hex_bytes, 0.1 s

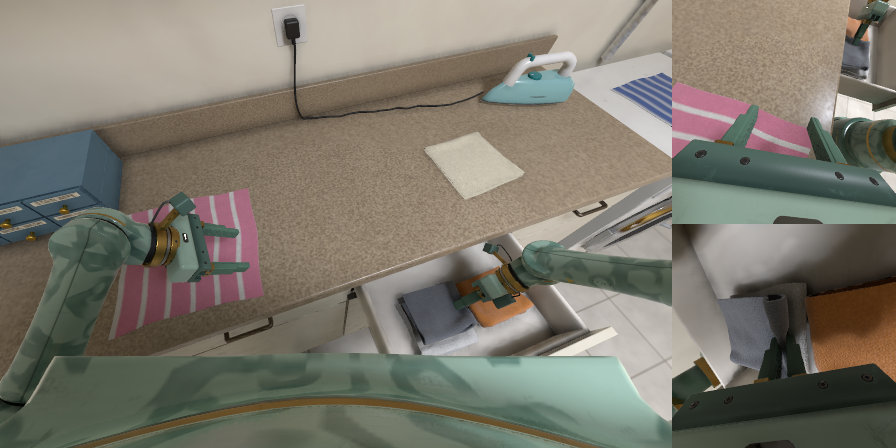R 315 681 186, -56 81 -19, 76 59 27, 8. L -196 472 235, 59 74 31, 42 5 -91, 69. Base. Head 0 58. Camera 1461, 0 85 53, 100 0 0

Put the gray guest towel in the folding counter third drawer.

802806802800800800F298008008008008008005F9800800800800800
